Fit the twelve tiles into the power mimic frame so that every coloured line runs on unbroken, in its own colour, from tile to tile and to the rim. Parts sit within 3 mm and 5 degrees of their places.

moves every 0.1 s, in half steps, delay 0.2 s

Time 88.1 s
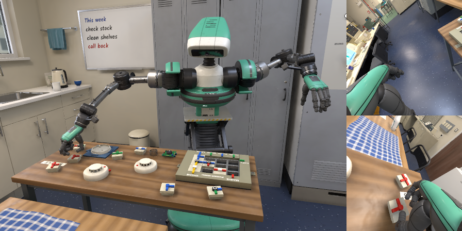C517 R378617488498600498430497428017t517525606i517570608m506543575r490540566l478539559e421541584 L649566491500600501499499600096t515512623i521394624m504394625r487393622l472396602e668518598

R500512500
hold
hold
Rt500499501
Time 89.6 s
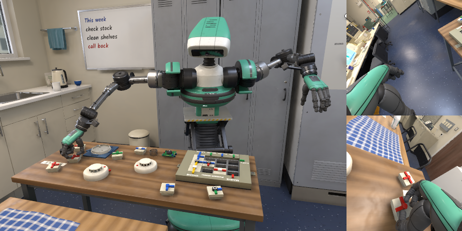C517 R378620488498600497430497429011t517526605i518561607m506543575r490540566l478539559e421541582 L649566491500600501499499600096t515512623i521394624m504394625r487393622l472396602e668518598

Rt500502500i500499499m500500499
Rt500505499i500497498m500500497r500500497l500500498
Rt501506498i501495497l501500497
Rt501504499m500500497r500500497
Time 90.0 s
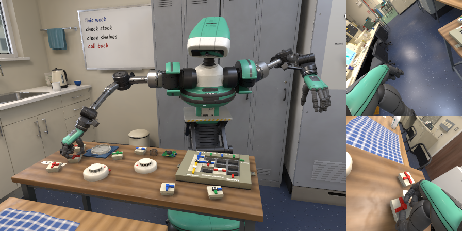C517 R378620488498600497430497429010t517526606i519558607m506543574r490540566l478539559e421541582 L649566491500600501499499600096t515512623i521394624m504394625r487393622l472396602e668518598

Rt501503500i501495499m500500497r500500497l501501497
Rt500500501i500497500m500500497r500500497
Rt500501500m500500497r500500497l500500498
R500500500t500502499i500496498m500500497r500500497l500500498
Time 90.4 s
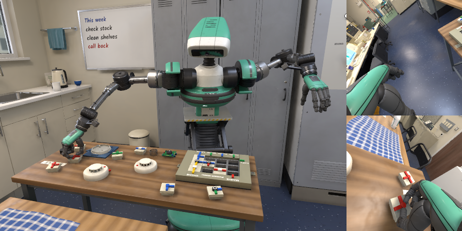C517 R378620488498600498430497429004t517531605i519556607m506543570r490540562l479540556e421541583 L649566491500600501499499600096t515512623i521394624m504394625r487393622l472396602e668518598

R500488500m500500497l500500498
R500474500m500500497r500501498l500501498
R504452499500498500500t500499500i500498500m500501498
R514440496500496500500r499502500
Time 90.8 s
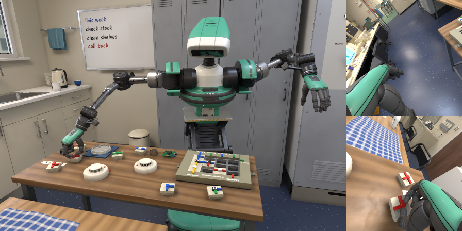C517 R378618488498600498430497429003t517532606i519555607m506543566r490540558l479540553e421541583 L649566491500600501499499600096t515512623i521394624m504394625r487393622l472396602e668518598

R537446492500492500500m500501501l500500501e503506520
R560462484500486500500t501502499i501497499
R581480478500480500500m500500502r500500501
R597498476502476499500
